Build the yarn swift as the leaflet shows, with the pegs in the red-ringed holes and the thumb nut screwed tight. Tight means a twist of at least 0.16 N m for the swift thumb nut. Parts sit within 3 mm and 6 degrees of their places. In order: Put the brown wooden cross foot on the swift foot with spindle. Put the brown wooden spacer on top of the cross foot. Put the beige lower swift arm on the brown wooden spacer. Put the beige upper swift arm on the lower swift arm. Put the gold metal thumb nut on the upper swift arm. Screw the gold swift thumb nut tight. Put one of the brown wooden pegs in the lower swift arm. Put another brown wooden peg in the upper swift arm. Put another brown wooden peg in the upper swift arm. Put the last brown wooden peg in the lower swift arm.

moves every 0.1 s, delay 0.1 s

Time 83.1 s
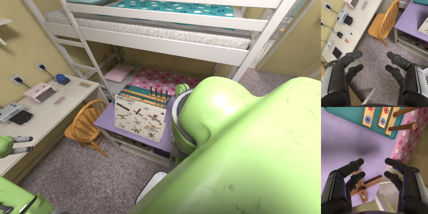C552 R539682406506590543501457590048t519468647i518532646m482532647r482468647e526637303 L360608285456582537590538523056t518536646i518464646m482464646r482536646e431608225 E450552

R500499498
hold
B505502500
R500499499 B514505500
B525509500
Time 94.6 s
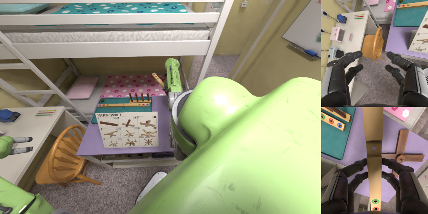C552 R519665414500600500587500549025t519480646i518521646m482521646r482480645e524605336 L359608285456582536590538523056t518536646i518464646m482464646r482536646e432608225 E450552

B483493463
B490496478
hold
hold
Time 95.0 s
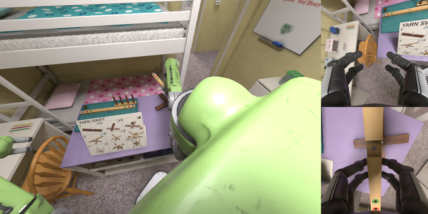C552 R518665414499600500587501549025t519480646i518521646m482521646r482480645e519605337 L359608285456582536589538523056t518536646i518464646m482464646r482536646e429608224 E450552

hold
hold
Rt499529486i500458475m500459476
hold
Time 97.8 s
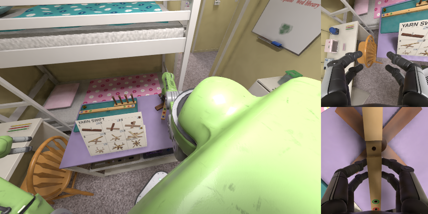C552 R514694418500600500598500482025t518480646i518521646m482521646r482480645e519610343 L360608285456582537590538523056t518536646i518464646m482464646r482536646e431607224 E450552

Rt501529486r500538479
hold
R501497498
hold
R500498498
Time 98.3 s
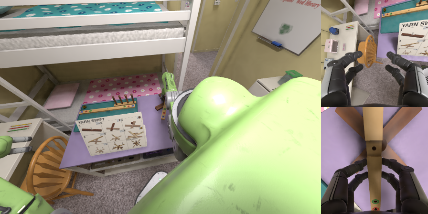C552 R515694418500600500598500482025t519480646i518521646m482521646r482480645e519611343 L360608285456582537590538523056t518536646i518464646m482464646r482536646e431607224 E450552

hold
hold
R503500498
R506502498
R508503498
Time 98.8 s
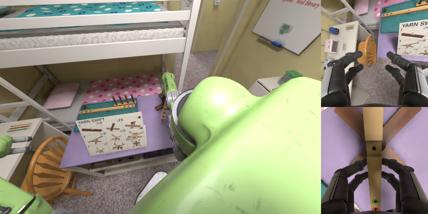C552 R516695418500600500598500482025t519480646i518521646m482521646r482480645e519611343 L360608285456582537590538523056t518536646i518464646m482464646r482536646e431607224 E450552

R507503498
R505503498501501500500
R502502498
R501501500
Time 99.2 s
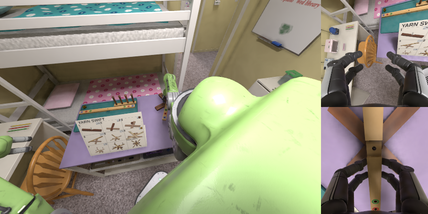C552 R518696417500600501598500481025t519480646i518521646m482521646r482480645e520612343 L360608285456582537590538523056t518536646i518464646m482464646r482536646e431607224 E450552

R500501501
R500501500
R500502498
hold
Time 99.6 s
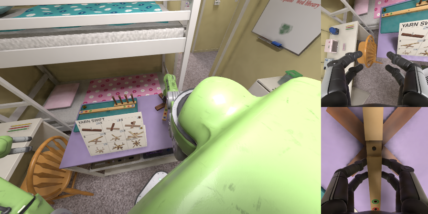C552 R518698418500600500598500481025t519480646i518521646m482521646r482480645e520611344 L360608285456582537590538523056t518536646i518464646m482464646r482536646e431607224 E450552

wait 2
R500498498
hold
R500501498500500499500
R500504498
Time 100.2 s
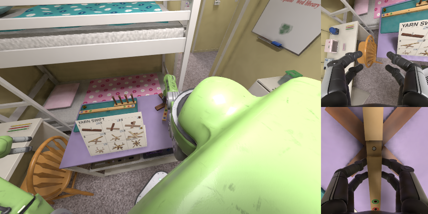C552 R518698418500600501598500481025t519480646i518521646m482521646r482480645e520612344 L360608285456582537590538523056t518536646i518464646m482464646r482536646e431607224 E450552

R500506498
R500505498
R500502499
hold
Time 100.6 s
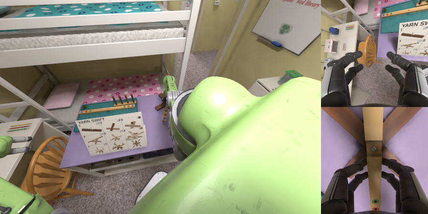C552 R518701418501600500598499481025t519480646i518521646m482521646r482480645e520612345 L360608285456582537590538523056t518536646i518464646m482464646r482536646e431607224 E450552

hold
R500498498
hold
R500502498
R500505499
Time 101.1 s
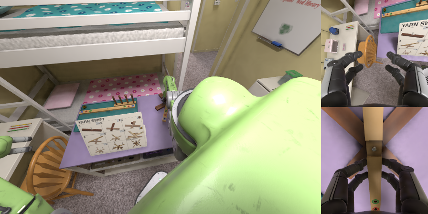C552 R518702418501600500598499481025t519480646i518521646m482521646r482480645e520612345 L360608285456582537590538523056t518536646i518464646m482464646r482536646e431607224 E450552

R500506499t499528487i500458474
R500505498
R500502498
R500500498501500500500
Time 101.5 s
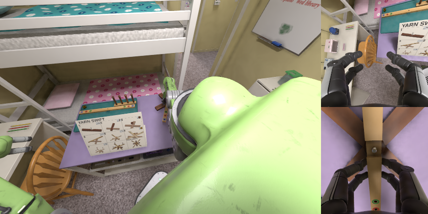C552 R518705418501600500598499481025t518480646i518521646m482521646r482480645e520612346 L360608285456582537590538523056t518536646i518464646m482464646r482536646e431607224 E450552

hold
R500499498
R500500498t500522491i500467483m500467484r500530486
Rt500508498i500488496m500488496r500511497
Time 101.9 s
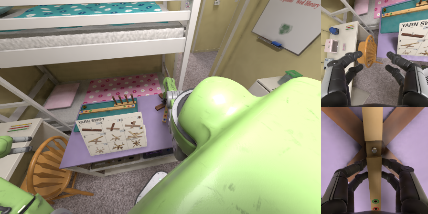C552 R518705418501600501598499481025t518479646i518521646m482521646r482480645e520612346 L360608285456582537590538523056t518536646i518464646m482464646r482536646e431607224 E450552

Rt500499500i500500501m500500501r500500501
Rt500499500i500501500m500501500r500499500
Rt500498500i500501500m500501500r500499500
Ri500501499m500501499r500499499
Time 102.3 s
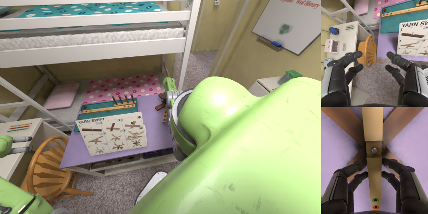C552 R518705418501600501598499481030t518477646i518523646m482523646r482477646e520612346 L360608285456582537590538523056t518536646i518464646m482464646r482536646e431607224 E450552

Rt500495500i500504500m500504500r500495500
Rt500495500i500506500m500506500r500494500
Rm500504500
Ri500502500
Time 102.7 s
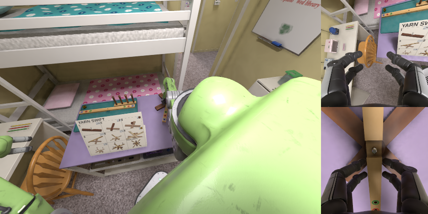C552 R518705418501600501598499481041t518472647i518528646m482528646r482472646e520612346 L360608285456582537590538523056t518536646i518464646m482464646r482536646e431607224 E450552

R500497498m500501500
R500491499
R501485499
R502483499501498500500e501503492
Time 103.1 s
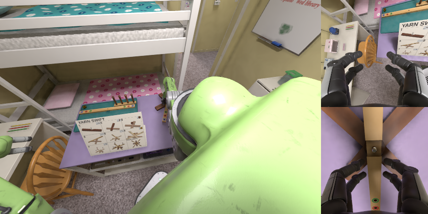C552 R518703418501600501598499481041t518471646i518529646m482529646r482471646e520612345 L360608285456582537590538523056t518536646i518464646m482464646r482536646e431607224 E450552

R503485497503494500500
R506485497507488499500
R509484496511482498500
R512480496514476496500
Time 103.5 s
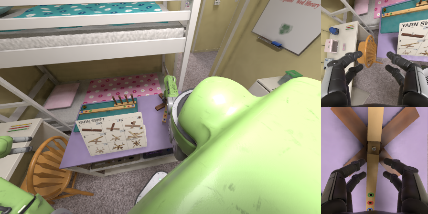C552 R520697418501600508600499493041t518471646i518529646m482529646r482471646e521616339 L360608285456582536590538523056t518536646i518464646m482464646r482536646e431607224 E450552

R513477496515472494500
R514476496516471492500
R515477497516470491500
R514478498515470488500
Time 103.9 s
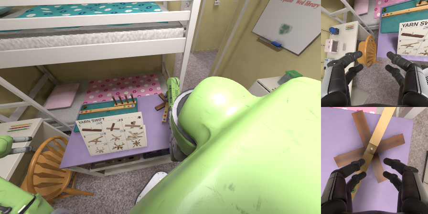C552 R525688417502595531594487531041t518471646i518529646m482529646r482471646e523626323 L360608285456582537590538523056t518536646i518464646m482464646r482536646e431607225 E450552

R514478499514470486500
R513478499512471484500
R513478498510471482500
R513478499508471481500
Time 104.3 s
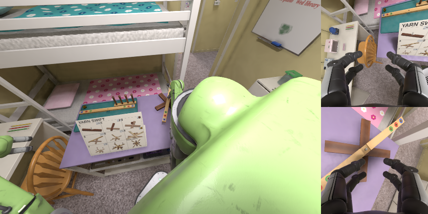C552 R531677418504586551562458566041t518471646i518529646m482529646r482471646e524632309 L360608285456582537590538523056t518536646i518464646m482464646r482536646e431607225 E450552

R512478499506471480500
R512479499503471478500
R512481500500471477500
R512483499496471478500
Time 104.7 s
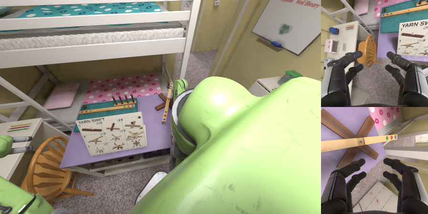C552 R536669418506581558520442579041t518471646i518529646m482529646r482471646e525633306 L360608285456582537590538523056t518536646i518464646m482464646r482536646e431608225 E450552

R512483499494471478500
R513484498494471478500
R514485496493471479500
R516485495494471479500
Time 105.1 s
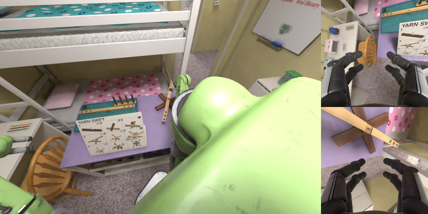C552 R541663418508584554467451581041t518471646i518529646m482529646r482471646e526631309 L360608285456582537590538523056t518536646i518464646m482464646r482536646e431607225 E450552

R517486494495471480500
R515488494497473482500
R513489495498477485500
R510492496498483489500
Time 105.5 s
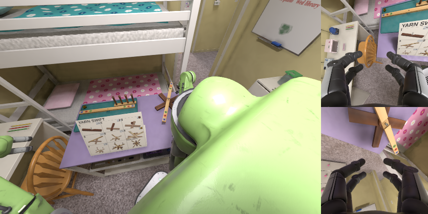C552 R548658416510584553426471561041t518471646i518529646m482529646r482471646e528630311 L360608285456582537590538523056t518536646i518464646m482464646r482536646e431608225 E450552

R507494497499489493500
R503497498500495496500
hold
R500499498500500500500
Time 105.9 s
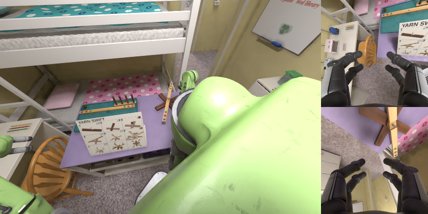C552 R550656415511584553416479550041t518471646i518529646m482529646r482471646e529630311 L360608285456582537590538523056t518536646i518464646m482464646r482536646e431607225 E450552

hold
hold
R500499499 B501500501
B506504509
B516511525
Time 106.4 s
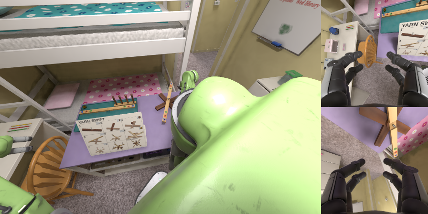C552 R550656415511584553416479550041t518471646i518529646m482529646r482471646e528630311 L360608285456582537590538523056t518536646i518464646m482464646r482536646e430608224 E450552

B526519542
B535525556
B540529564
B542530567
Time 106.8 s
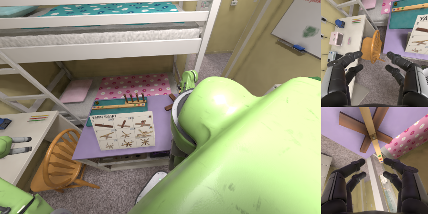C552 R548656415510584553416478550041t518471646i518529646m482529646r482471646e526630310 L358607285455582536589538523056t518536646i518464646m482464646r482536646e428608224 E450552

B540529565
B534525556
B525519542
B515511526
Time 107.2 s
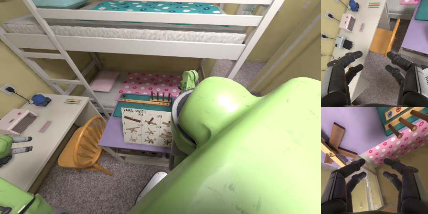C552 R552656415511584553416480550041t518471646i518529646m482529646r482471646e532630310 L361609285457582536590537523056t518536646i518464646m482464646r482536646e434607223 E450552

B507504512
B510502513
B520504525
B532507541
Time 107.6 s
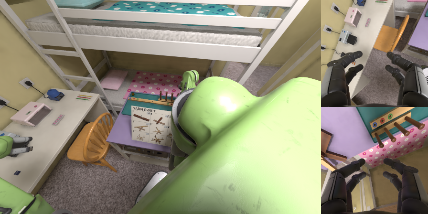C552 R550655416510584553416478550041t518471646i518529646m482529646r482471646e525630313 L359607285455582537589538523056t518536646i518464646m482464646r482536646e428608226 E450552

B541509552
B548511560
B550513562
B547512560
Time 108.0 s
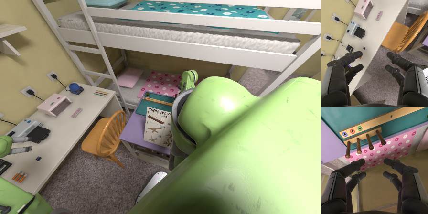C552 R550656415511584553416479550041t518471646i518529646m482529646r482471646e525630312 L359608285456582536590538523056t518536646i518464646m482464646r482536646e428607223 E450552

B541510554
B533508545
B523506530
B511503515
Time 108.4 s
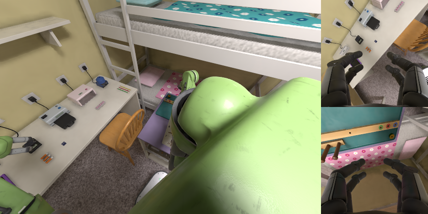C552 R552656415511584553416479550041t518471646i518529646m482529646r482471646e530630311 L361608284456582537590538523056t518536646i518464646m482464646r482536646e432608223 E450552

hold
hold
hold
hold
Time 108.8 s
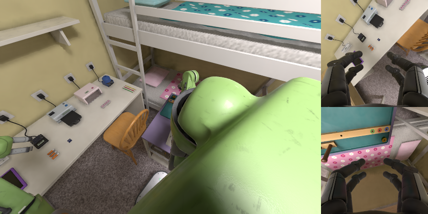C552 R551656415511584553416479550041t518471646i518529646m482529646r482471646e530630311 L360608285456582537590538523056t518536646i518464646m482464646r482536646e432608224 E450552

hold
hold
hold
hold
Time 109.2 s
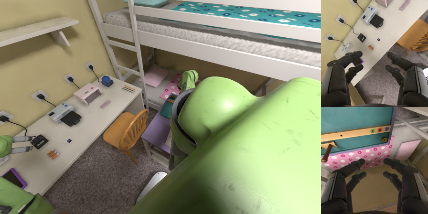C552 R550656415511584553416479550041t518471646i518529646m482529646r482471646e529630311 L360608285456582536590538523056t518536646i518464646m482464646r482536646e431607225 E450552

hold
hold
R500501499 L500501498
R499507499e500507501 L499508499e499507501
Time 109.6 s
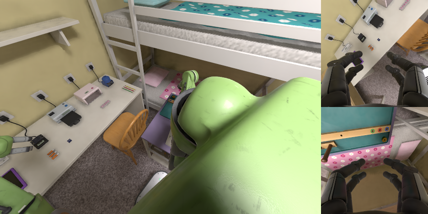C552 R550656415511584553416479550041t518471646i518529646m482529646r482471646e529630311 L360608285456582537590538523056t518536646i518464646m482464646r482536646e431608225 E450552

R499514499e500516500 L499516499e499516501
R500520499e500521500 L500521499e500521500
R500520499e500521500 L500520498e500521500
R501516498e500519501 L501516498e499518501
